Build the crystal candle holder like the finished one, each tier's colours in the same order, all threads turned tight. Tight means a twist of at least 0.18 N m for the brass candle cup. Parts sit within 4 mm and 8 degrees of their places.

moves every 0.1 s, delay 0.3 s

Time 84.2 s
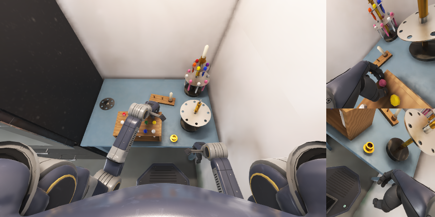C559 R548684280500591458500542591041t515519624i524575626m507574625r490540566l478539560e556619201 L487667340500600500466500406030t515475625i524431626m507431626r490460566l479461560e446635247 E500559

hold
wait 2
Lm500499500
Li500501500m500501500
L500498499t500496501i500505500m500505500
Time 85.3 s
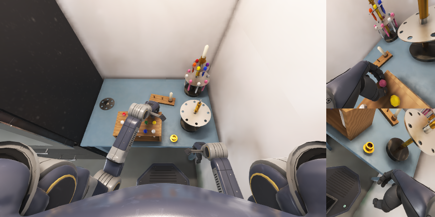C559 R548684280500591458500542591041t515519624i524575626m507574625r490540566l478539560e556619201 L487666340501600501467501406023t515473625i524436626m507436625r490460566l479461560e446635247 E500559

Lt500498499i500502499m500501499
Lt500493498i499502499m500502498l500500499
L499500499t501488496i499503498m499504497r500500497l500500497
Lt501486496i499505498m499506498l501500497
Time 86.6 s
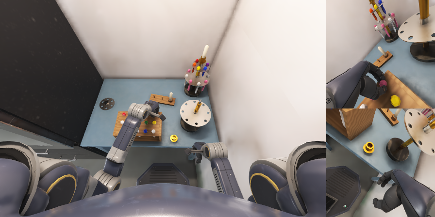C559 R548684280500591458500542591041t515519624i524575626m507574625r490540566l478539560e556619201 L487666340501600501467501406014t515469624i524441625m506439625r490460559l479460554e446635246 E500559

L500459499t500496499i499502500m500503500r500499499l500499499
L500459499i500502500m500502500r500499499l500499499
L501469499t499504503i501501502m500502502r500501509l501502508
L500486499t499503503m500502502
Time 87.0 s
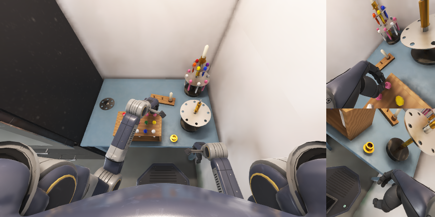C559 R548684280500591458500542591041t515519624i524575626m507574625r490540566l478539560e556619201 L487656340501600501467501406000t516459622i523446624m506445623r490459558l478459552e447635250 E500559

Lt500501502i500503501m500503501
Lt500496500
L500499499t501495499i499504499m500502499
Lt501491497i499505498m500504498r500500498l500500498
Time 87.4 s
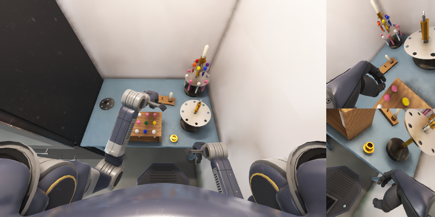C559 R548684280500591458500542591041t515519624i524575626m507574625r490540566l478539560e556619201 L487644340501600501467501406000t515461624i524447626m506447625r490460564l479461558e448634257 E500559

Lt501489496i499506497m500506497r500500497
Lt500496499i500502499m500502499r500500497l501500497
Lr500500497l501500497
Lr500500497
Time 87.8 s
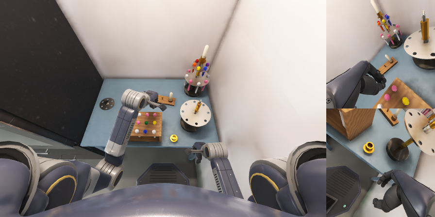C559 R548684280500591458500542591041t515519624i524575626m507574625r490540566l478539560e556619201 L487644340501600501467501406000t515458624i524450626m506449625r490460566l479461559e448634257 E500559

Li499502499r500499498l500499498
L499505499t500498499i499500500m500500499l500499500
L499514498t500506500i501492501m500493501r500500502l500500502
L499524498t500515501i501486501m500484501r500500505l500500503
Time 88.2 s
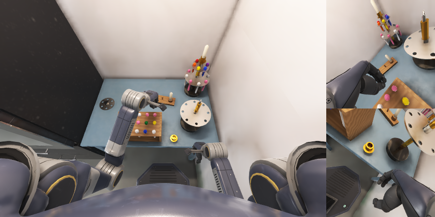C559 R548684280500591458500542591041t515519624i524575626m507574625r490540566l478539560e556619201 L487644340501600501467501406000t515458624i524450625m506450625r490460562l479461556e448634257 E500559

L499531499t500517500i500483500m500484500l500500503
L499530499500501501500m500489500r500500502l500500502
L500522499i499494499r500500501
L500513499500500500500t500502500m500498500l500501501
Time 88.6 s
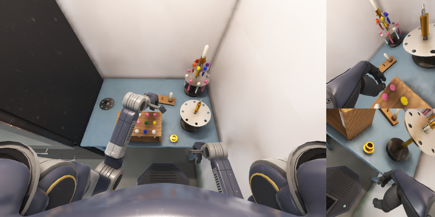C559 R548684280500591458500542591041t515519624i524575626m507574625r490540566l478539560e556619201 L487649340501600501467501406007t515464625i525442626m506442626r490460563l479460557e447635253 E500559

hold
L500501499
hold
hold
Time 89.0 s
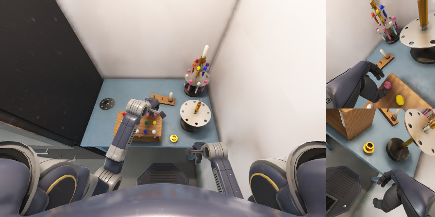C559 R548684280500591458500542591041t515519624i524575626m507574625r490540566l478539560e556619201 L487660340500600500466500406030t515476624i524431625m506431625r490460566l479461559e447635249 E500559

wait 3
L500507498
L500514498
L500515498
L500511499
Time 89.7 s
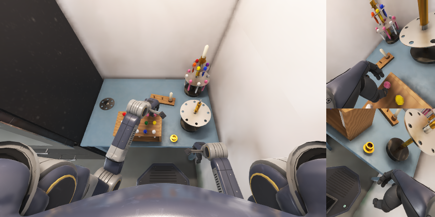C559 R548684280500591458500542591041t515519624i524575626m507574625r490540566l478539560e556619201 L487660340500600500466500406031t515476624i524431625m506431625r490460566l479461560e447635249 E500559

L500506499
hold
hold
hold
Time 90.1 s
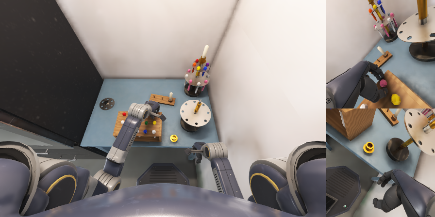C559 R548684280500591458500542591041t515519624i524575626m507574625r490540566l478539560e556619201 L487666339500600500466500406031t515476624i524431625m506431625r490460566l479461560e446635247 E500559

Lt500495500i500504500m500505500
hold
Lt500495500i500504500m500505500
Lt500496500i500504500m500505500
Lt500496500i500504500m500505500
Lt500496500i500505500m500505500
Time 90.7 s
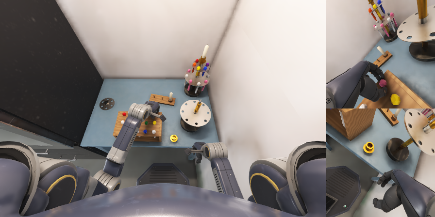C559 R548684280500591458500542591041t515519624i524575626m507574625r490540566l478539560e556619201 L487666339500600500466500406024t515472624i524434625m506434625r490460566l479461560e446635246 E500559

Lt500501500i500505500m500500499
Li500505500m500499499
Lt500496499i500501500m500503499
Lt501489498i499501499m500505499r500500499l500499499
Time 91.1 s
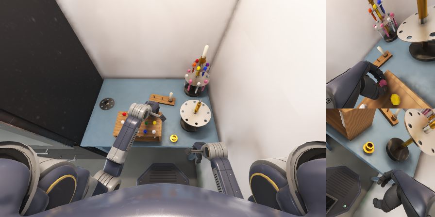C559 R548684280500591458500542591041t515519624i524575626m507574625r490540566l478539560e556619201 L487666339500600500466500406016t515470625i524438625m506438626r490460566l479461560e446635246 E500559

Lr500500497l501500497
Li499503499m499505499l501500497
L499499499t500491497m499506498r500500497l501500497
L499498499r500500497l501500498
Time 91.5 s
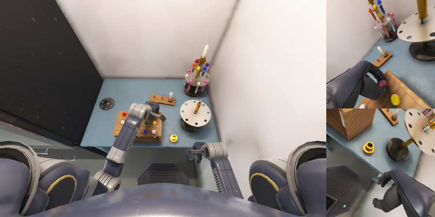C559 R548684280500591458500542591041t515519624i524575626m507574625r490540566l478539560e556619201 L487666339500600500466500406015t515470625i524440626m507439625r490460566l479461559e446635246 E500559

L500496499t500491497i500504498l500500498
L500495499r500500497l500500498
L500495499t500490498l500500498
Li499504499r500499497l500499498
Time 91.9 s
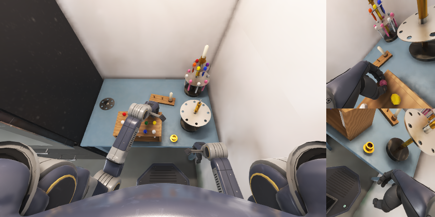C559 R548684280500591458500542591041t515519624i524575626m507574625r490540566l478539560e556619201 L487666339500600500466500406014t516468624i523439626m506439626r490460562l479461556e446635246 E500559

Lm500506497l500499498
Lt499490497
Lr499499499l500499499
L500499499t499489497r499499499
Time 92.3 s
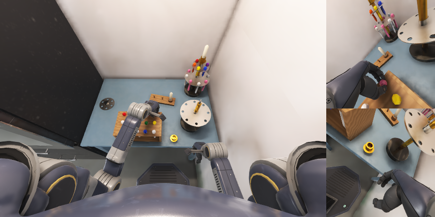C559 R548684280500591458500542591041t515519624i524575626m507574625r490540566l478539560e556619201 L487665339500600500466500406014t516468625i524440625m506439626r491460559l479461553e446635247 E500559

L500497499m500507498l500499499
L500496499i499505499r500499499
L500496499m500507497
L500496500r500499499
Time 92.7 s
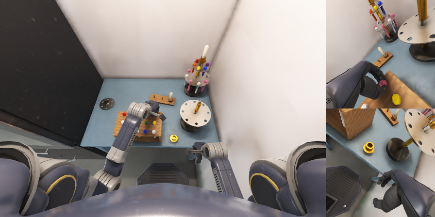C559 R548684280500591458500542591041t515519624i524575626m507574625r490540566l478539560e556619201 L487665339500600500466500406014t515468625i524440625m506439625r490458557l478459551e446635247 E500559

L500496500t500488496
L500496499m500507497
L500496499
L500496499
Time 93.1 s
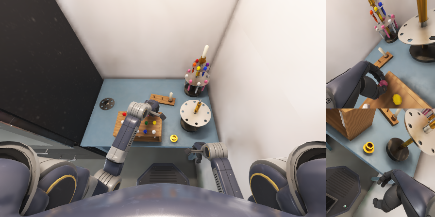C559 R548684280500591458500542591041t515519624i524575626m507574625r490540566l478539560e556619201 L487663339500600500466500406014t515469625i524440625m506439625r490457556l478459551e447635247 E500559

L499496499
L499496499
L500496499
L500495499
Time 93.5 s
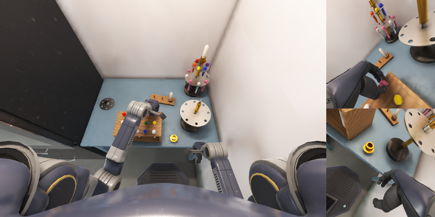C559 R548684280500591458500542591041t515519624i524575626m507574625r490540566l478539560e556619201 L487662339500600500466500406014t515468624i524440625m506439625r490457556l478459551e447635248 E500559

L500495499
L500495499
L500494499
L500494499
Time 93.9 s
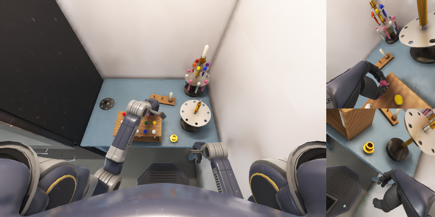C559 R548684280500591458500542591041t515519624i524575626m507574625r490540566l478539560e556619201 L487660339500600500466500406014t515468624i524440625m506439625r490457556l478459551e447635248 E500559

L500494499
L500495499
hold
hold
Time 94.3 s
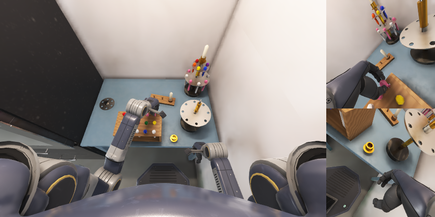C559 R548684280500591458500542591041t515519624i524575626m507574625r490540566l478539560e556619201 L487658339500600500466500406014t515468624i524440625m506439625r490457556l478459551e447635249 E500559

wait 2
L499498499
L499491499
L499483499
L500476499
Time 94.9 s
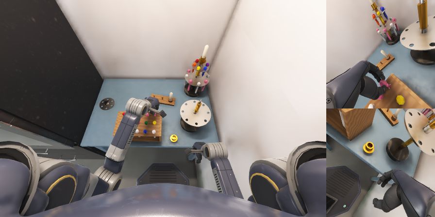C559 R548684280500591458500542591041t515519624i524575626m507574625r490540566l478539560e556619201 L487657339500600500466500406014t515468624i524440625m506439625r490457556l478459551e447635250 E500559

L500472499
L500470499
L503469499
L516468503
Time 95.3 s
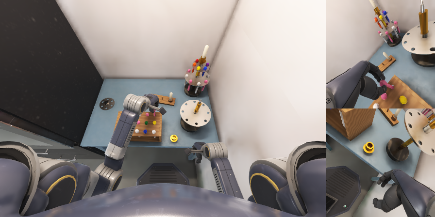C559 R548684280500591458500542591041t515519624i524575626m507574625r490540566l478539560e556619201 L487649339500600500467500406014t515468624i524440625m506439625r490457556l478459551e447635253 E500559

L532469509
L547475513
L557481515t499489497m500508496
L561486516
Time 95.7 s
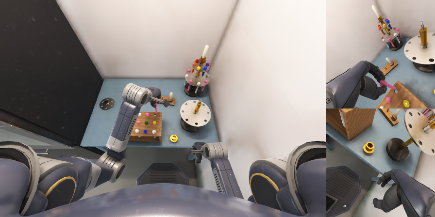C559 R548684280500591458500542591041t515519624i524575626m507574625r490540566l478539560e556619201 L492635341500600500467500406014t515468624i524440625m506439625r490457556l478459551e449633263 E500559

L561490516
L556495515
L548500513
L532506509
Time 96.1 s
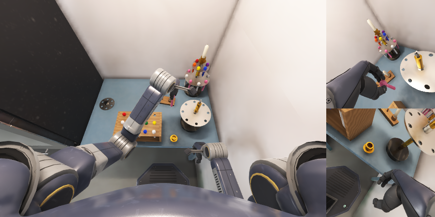C559 R548684280500591458500542591041t515519624i524575626m507574625r490540566l478539560e556619200 L516628348500600500467500406014t515469625i524441625m507440625r490457556l478459551e459625281 E500559

L517509504
L505507501
L500502500
hold
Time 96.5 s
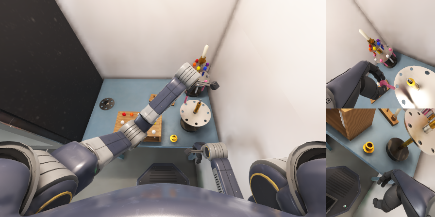C559 R548684279500591458500542591041t515519624i524575626m507574625r490540566l478539560e556619200 L534628353499600500467500406014t515469625i524441625m507440625r490457556l478459551e469617290 E500559

hold
hold
hold
hold
hold
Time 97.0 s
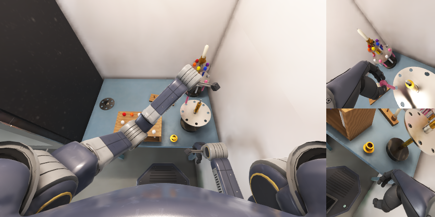C559 R548684279500591458500542591041t515519624i524575626m507574625r490540566l478539560e556619200 L536630353500600500467500406014t515469625i524441625m507440625r490457556l478459551e470617289 E500559

hold
L499499498
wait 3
L500503500500500499500
L501508502500500498500
L500513501
L499517500
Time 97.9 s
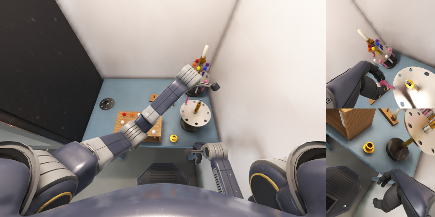C559 R548684280500591458500542591041t515519624i524575626m507574625r490540566l478539560e556619200 L535630353500600500467500406014t515469625i524441625m507440625r490457556l478459551e470617289 E500559

L500527499
L500537499
L499540499
L498537499
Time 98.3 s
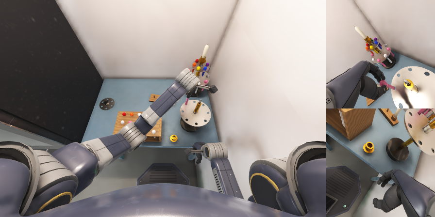C559 R548684280500591458500542591041t515519624i524575626m507574625r490540566l478539560e556619200 L536635354502600500467501406014t515469625i524441625m507440625r490457556l478459551e469619287 E500559

L499527498
L499516499
L499507499
hold
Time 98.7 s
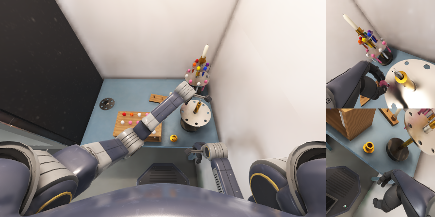C559 R548684280500591458500542591041t515519624i524575626m507574625r490540566l478539560e556619200 L536652354501600500467501406014t515469625i524441625m507440625r490457556l478459551e466623283 E500559

hold
Lt500491498i500503499m499506498
L500499499500501500500t500497499i500501499m500502499
L500499499500502500500t500501500i500499500m500499500
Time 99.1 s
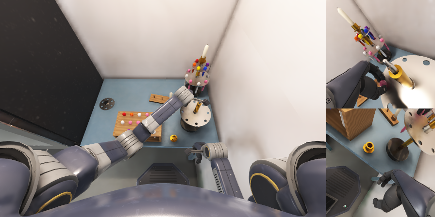C559 R548684280500591458500542591041t515519624i524575626m507574625r490540566l478539560e556619201 L536656354502600500467501406014t515469625i524441625m507440625r490457556l478459551e465624281 E500559

Lt500502500i500498500m500498500
L499499499500501500500t500503500i500496500m500497500
L499498499500501500500t500504500i500495500m500496500
L499490499t500505500i500493500m500493500r500502504l500500503
L497481499500501500500t500503500r500501504l500501503
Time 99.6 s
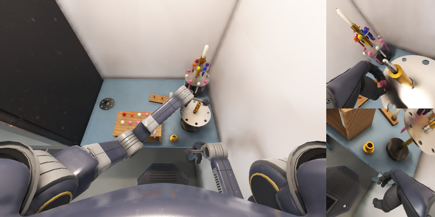C559 R548684280500591458500542591041t515519624i524575626m507574625r490540566l478539560e556619201 L536656354502600500465501406017t515471625i524439625m507438625r490457556l478459551e465624282 E500559

L486477496500502500500r500502507l501502506
L472480493500503500500l500501503
L455489488500506500500i500499500r500500504
L442498486500508500500r500500502l500500502
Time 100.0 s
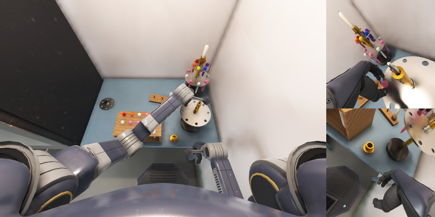C559 R548684280500591458500542591041t515519624i524575626m507574625r490540566l478539560e556619201 L536652354502600500464501407029t515476625i524432625m507431625r490459559l478459553e465623282 E500559

L437504485500510500500r500500502
L437508484500511501500
L438512485500511501500r500500501l501500501
L440514486500510501500
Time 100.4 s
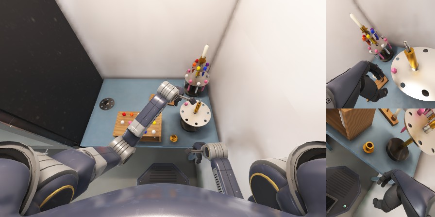C559 R548684280500591458500542591041t515519624i524575626m507574625r490540566l478539560e556619200 L518647350502600500456501410031t515476625i524431625m507430625r490459564l478460557e456629275 E500559

L444515487500509501500l500500501
L451516488500507501500
L466516491500504501500
L480515495500502501500
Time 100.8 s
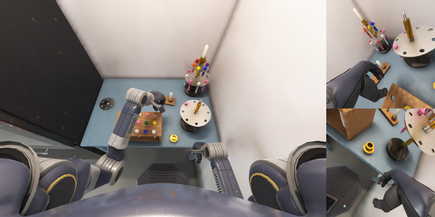C559 R548684280500591458500542591041t515519624i524575626m507574625r490540566l478539560e556619201 L491652343501600500442501418031t515476625i524431625m507430625r490460566l479460558e447634259 E500559

L492509498
L498502499
hold
hold
